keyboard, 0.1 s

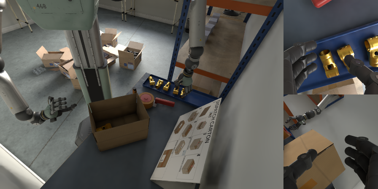R -373 629 519, 88 -46 9, -37 -81 -46, 50, tips 0 -34 145, 23 33 146, 0 33 147, -23 33 147. L 289 697 719, -4 100 6, -63 -7 77, 49, tips 0 34 144, 23 -33 146, 0 -33 146, -23 -32 146. Base. Camera 776, 3 72 70, 100 -4 0

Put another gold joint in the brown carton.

L> d16 f6 w10 q7
